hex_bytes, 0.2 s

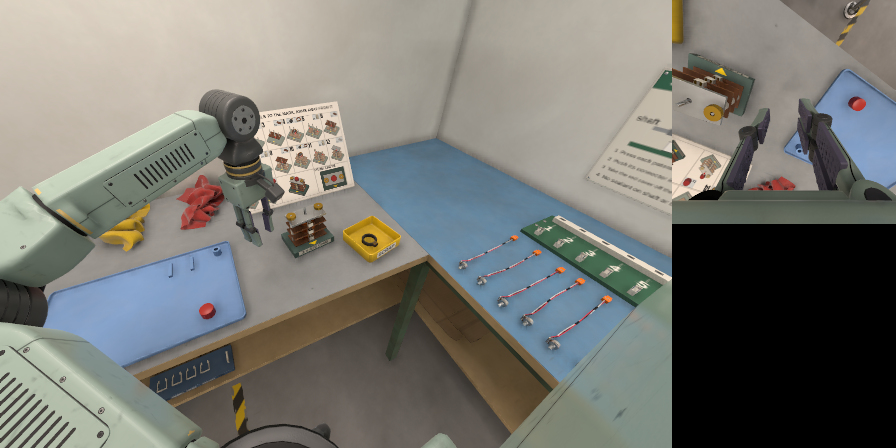R -168 377 418, 0 100 1, -56 1 -83, 36. Base. Camera 1318, 0 65 76, 100 0 0

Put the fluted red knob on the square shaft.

7B5A208B37FC801834A86800800800
